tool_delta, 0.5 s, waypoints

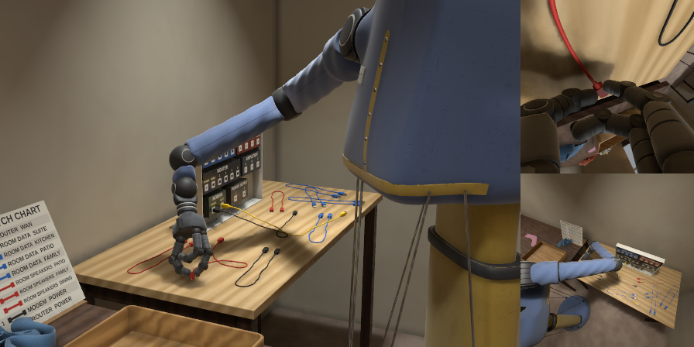R -194 710 1754, 15 77 -63, 83 -44 -35, 0, tips 0 -25 166, 15 2 171, -15 -25 119. Base. Camera 1573, 0 23 97, 100 0 0

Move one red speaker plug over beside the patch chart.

R504496508500500499500t500517492i500478486m500500500 B500500500
